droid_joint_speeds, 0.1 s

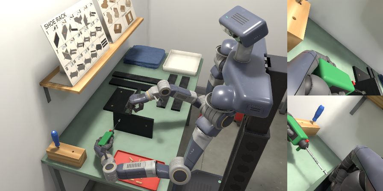R joints -24 16 -4 101 -2 -58 4, 524 28 144, 35 17 -92, 84 38 38, 0, tips 21 44 80, 17 48 124, 6 44 75, -10 40 66, -22 39 60. L joints 47 37 -42 48 104 -67 1, 586 213 100, 1 -99 -10, -97 -4 26, 35, tips 15 -23 124, 20 -73 125, 4 -74 125, -13 -67 122, -28 -69 109. Torso joints 608. Base. Camera 130 1003 1093, 24 -75 -62, -95 -31 0

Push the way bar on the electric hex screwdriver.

[0.00, 0.00, 0.00, 0.00, 0.00, 0.00, 0.00, 1.00, 0.000, 0.000, 0.000, 0.000, 0.000, 0.000, 0.000, 0.000, 0.000, 0.000, 0.000, 0.000, 0.000, 0.000, 0.000, 0.01, -0.01, -0.01, 0.03, -0.01, 0.00, 0.02, 0.79, 0.000, 0.000, 0.000, 0.000, 0.000, 0.000, 0.000, 0.000, 0.000, 0.000, 0.000, 0.000, 0.000, 0.000, 0.000, 0.000, 0.000, 0.000, 0.00]
